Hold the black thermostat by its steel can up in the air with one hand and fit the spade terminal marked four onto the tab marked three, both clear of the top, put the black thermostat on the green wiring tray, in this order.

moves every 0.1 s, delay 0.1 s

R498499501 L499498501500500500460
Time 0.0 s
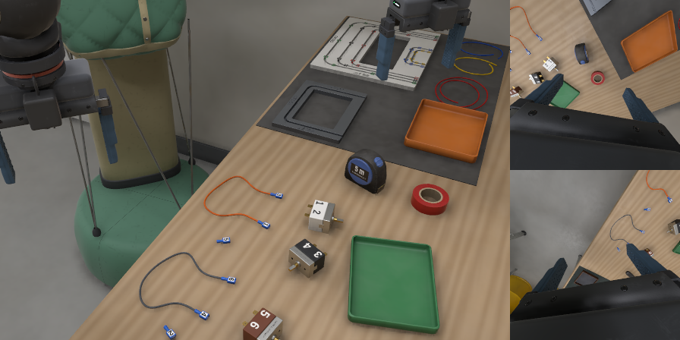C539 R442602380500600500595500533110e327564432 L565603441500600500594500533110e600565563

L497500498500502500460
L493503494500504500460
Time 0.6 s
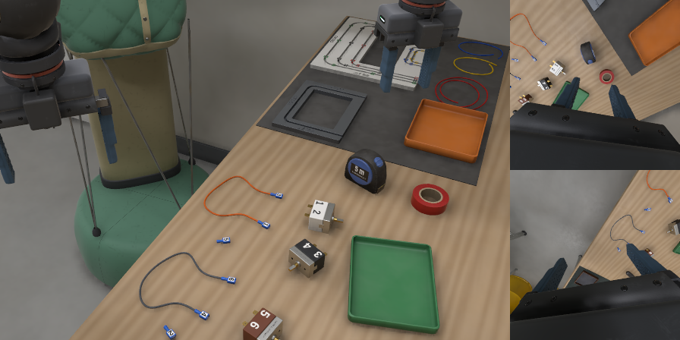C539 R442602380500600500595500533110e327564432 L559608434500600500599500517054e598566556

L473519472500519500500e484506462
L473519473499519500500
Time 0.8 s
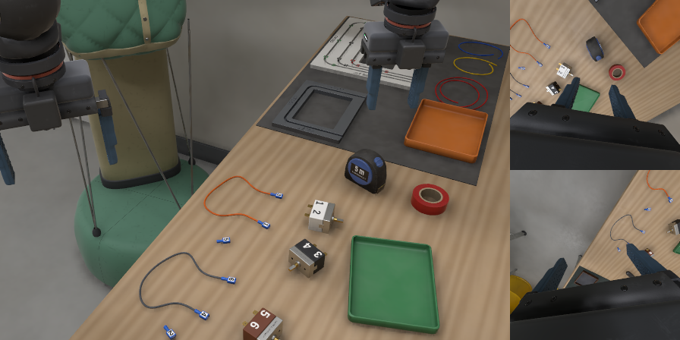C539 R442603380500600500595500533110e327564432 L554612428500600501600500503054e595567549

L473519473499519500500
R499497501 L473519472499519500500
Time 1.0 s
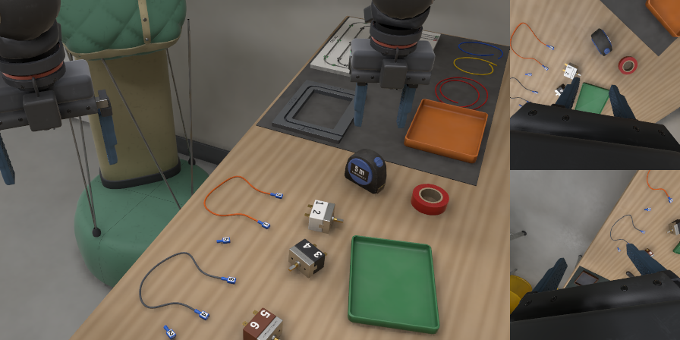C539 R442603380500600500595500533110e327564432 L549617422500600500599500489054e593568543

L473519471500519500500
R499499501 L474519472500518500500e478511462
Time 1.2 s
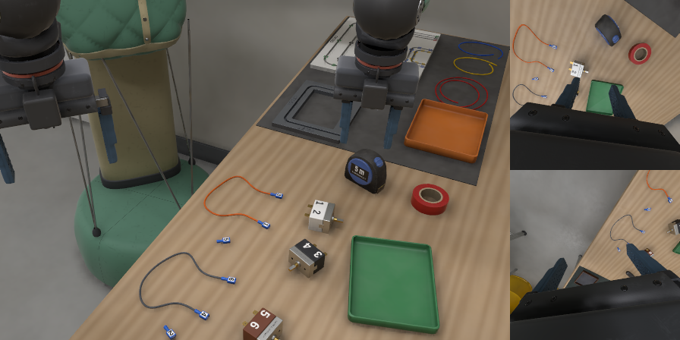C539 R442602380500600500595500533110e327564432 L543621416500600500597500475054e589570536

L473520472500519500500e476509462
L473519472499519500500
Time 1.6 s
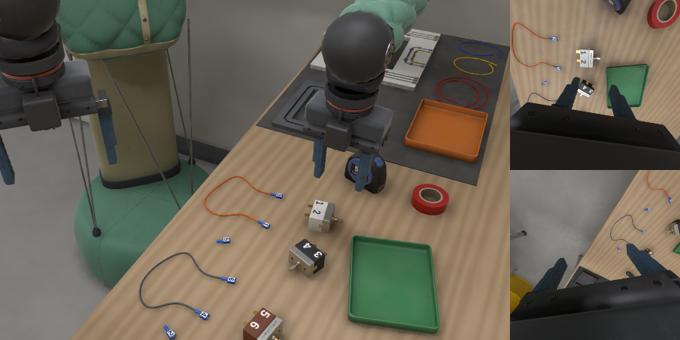C539 R442603380500600500595500533110e327564432 L532630404500600501586500450054e581573523

L474527472499518500500
L474530473500518500500e469517464
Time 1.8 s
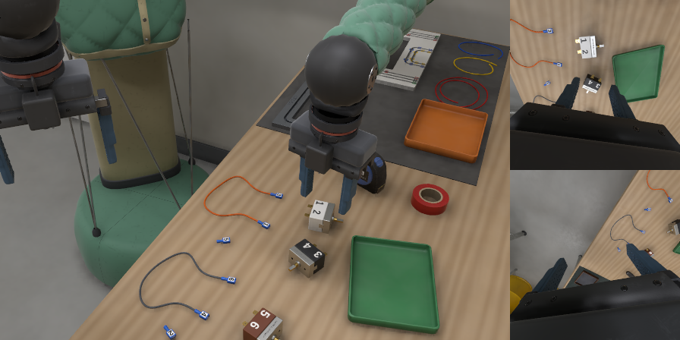C539 R442602380500600500595500533110e327564432 L526636397500600500578500438054e577576517

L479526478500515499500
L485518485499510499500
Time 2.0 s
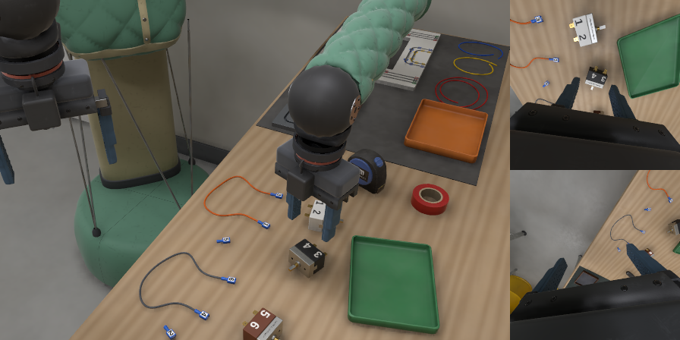C539 R442602380500600500595500533110e327564432 L521642392500600501570501428054e571579510

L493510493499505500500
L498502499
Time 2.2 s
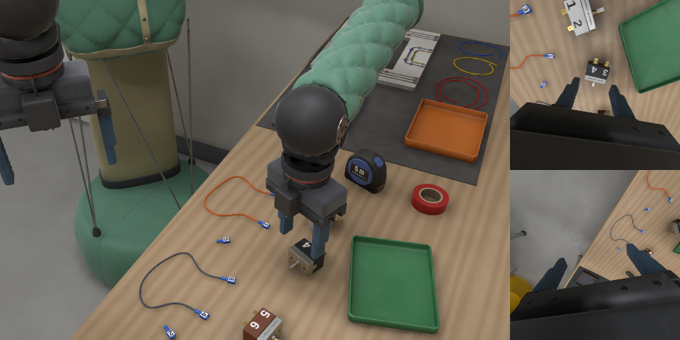C539 R442603380500600500595500533110e327564432 L518646389500600501565500424054e568581507

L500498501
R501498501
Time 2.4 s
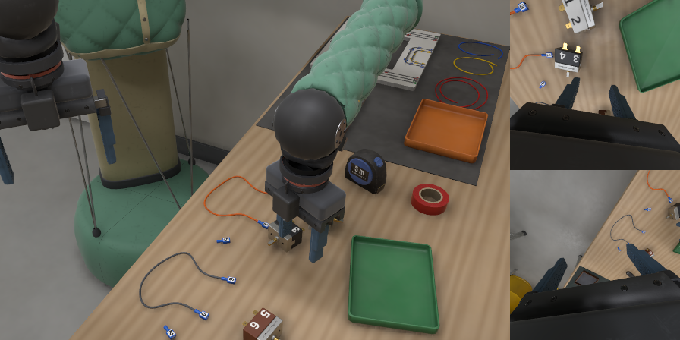C539 R442602380500600500595500533110e327564432 L518647389500600500565500424054e567582506

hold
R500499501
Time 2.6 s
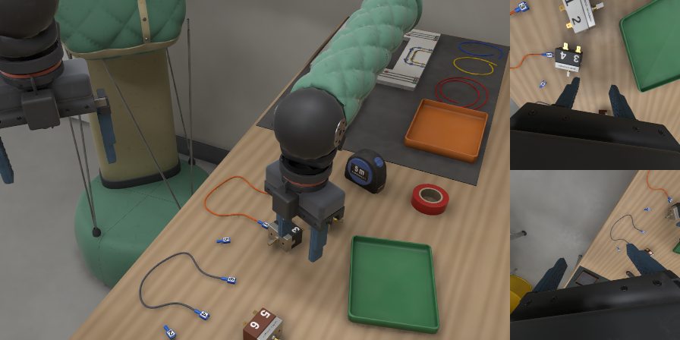C539 R442602380500600500595500533110e327564432 L518646388500600500565500424054e567582506

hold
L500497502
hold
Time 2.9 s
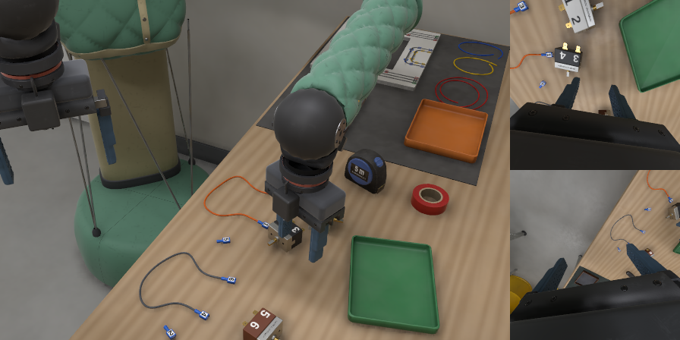C539 R442603380500600500595500533110e327564432 L518647388500600500565500424054e567582506

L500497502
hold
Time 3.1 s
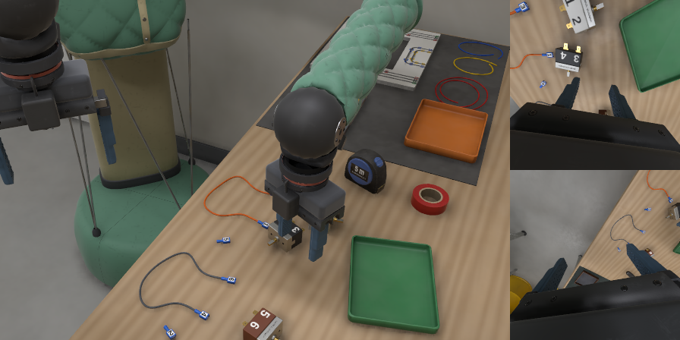C539 R442602380500600500595500533110e327564432 L518646389500600500565500424054e567581506

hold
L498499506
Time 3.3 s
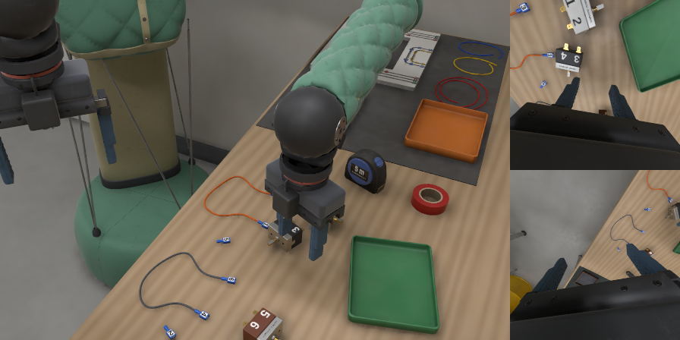C539 R442602380500600500595500533110e327564432 L518646389500600500565500424054e567581506

L494500513
L488501523
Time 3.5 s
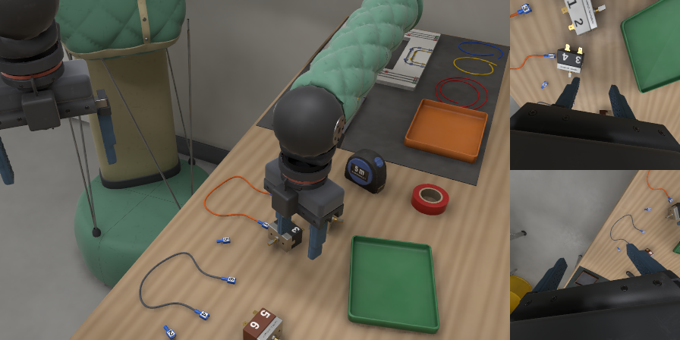C539 R442603380500600500595500533110e327564432 L518646390500600500565500424054e568581507

L483502530
L486508526e505507505
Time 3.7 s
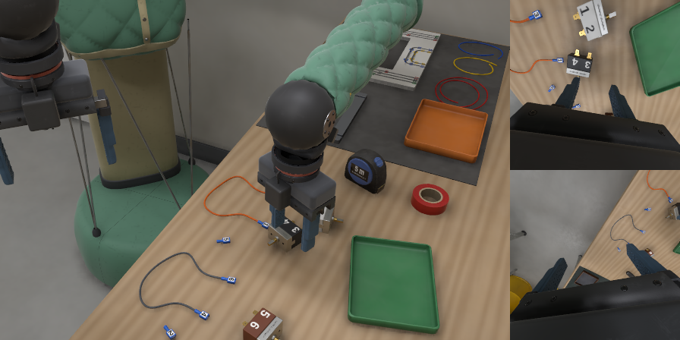C539 R442603380500600500595500533110e327564432 L515647395500600500565500424054e570582509

L492515516e500508500
L496518507
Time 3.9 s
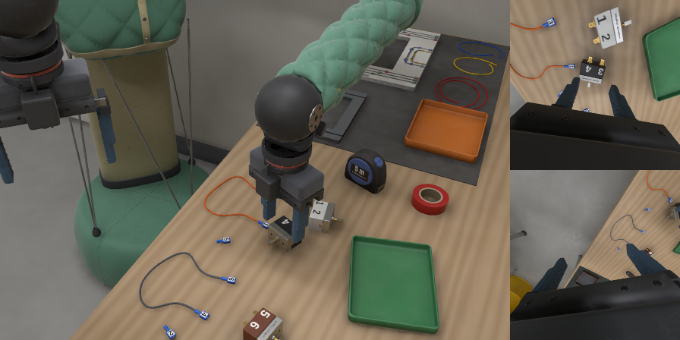C539 R442602380500600500595500533110e327564432 L512649400500600500565499424054e573582512

L498519503
L499516501
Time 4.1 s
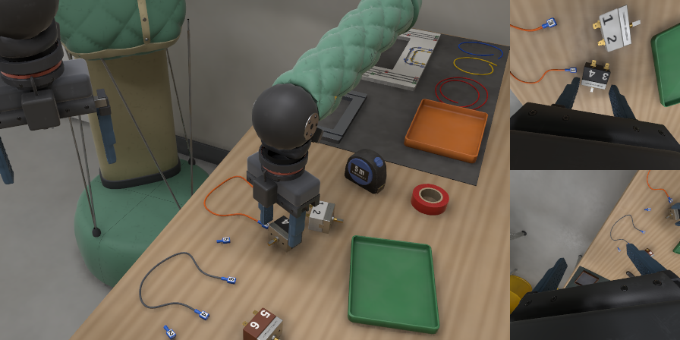C539 R442603380500600500595500533110e327564432 L512653401500600500565500424054e573584512

L500512501
L500505501
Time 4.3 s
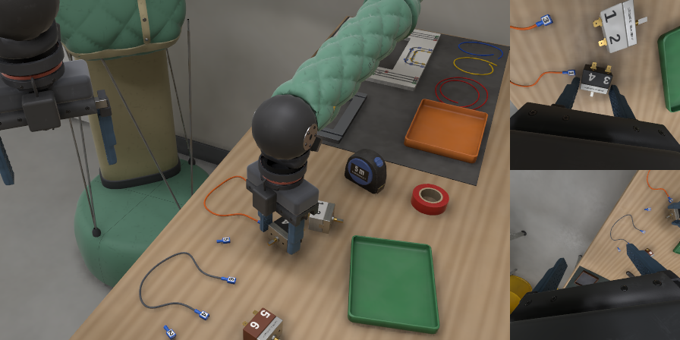C539 R442603379500600500595500533110e327564432 L512657401500600500565500424054e573586512

hold
hold
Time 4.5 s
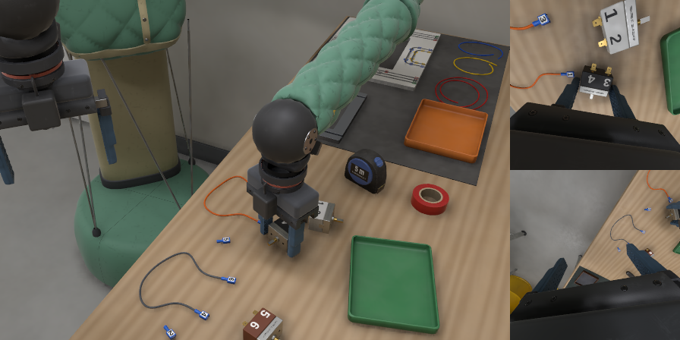C539 R442602380500600500595500533110e327564432 L512658401500600500565500424054e573587512

L500499501
hold
hold
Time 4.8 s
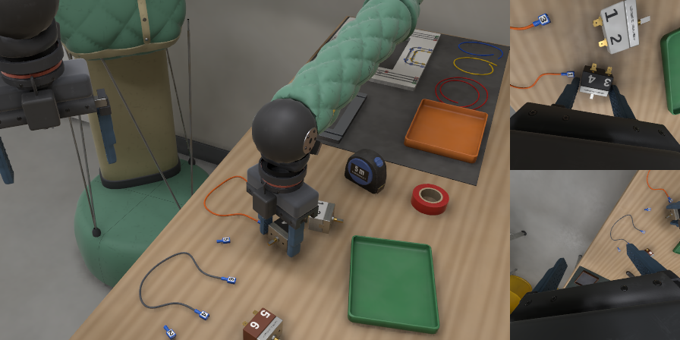C539 R442602380500600500595500533110e327564432 L512658401500600500565500424054e573587512

R500498501500500500460 L500498501500500500460
R500498501500500500460 L500498501500500500460
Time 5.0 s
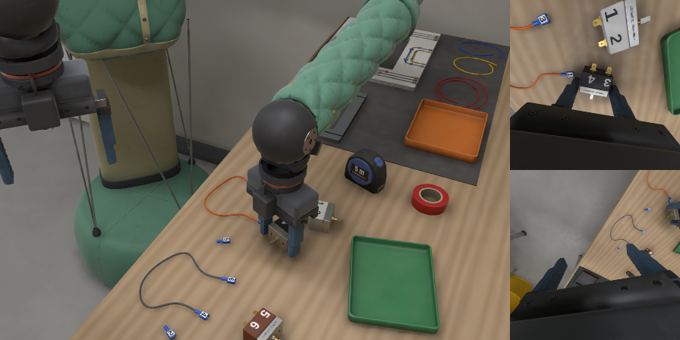C539 R442603380500600500595500533110e327564432 L512658401500600500565500424054e573587512

R500498502500500500460 L500498501500500500460
R500498502500500500460 L500499501499500500460
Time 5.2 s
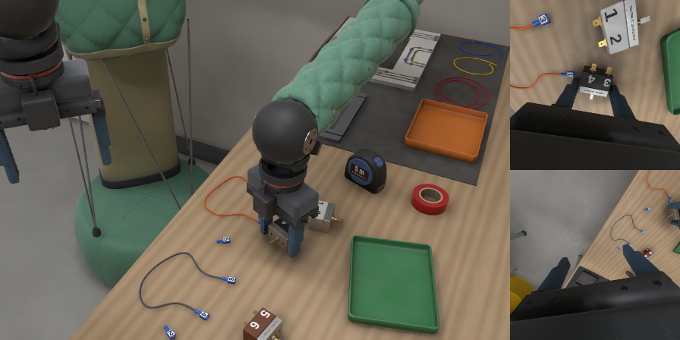C539 R442602380500600500595500533087e327564432 L512658401500600500565500424049e573587512

R500499501500500500460 L499499501499500500490
R500499501500500500474 L500499502500500500490
